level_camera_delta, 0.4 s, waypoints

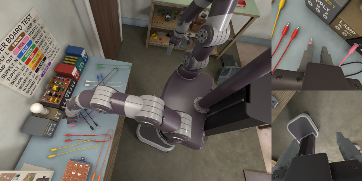R 283 647 644, 0 100 0, 68 0 73, 94. L -393 803 178, -46 87 -18, -35 1 94, 23. Base. Camera 872, 3 90 44, 100 -4 0

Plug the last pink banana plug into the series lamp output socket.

R500500500500499500500 L509507487500491500500
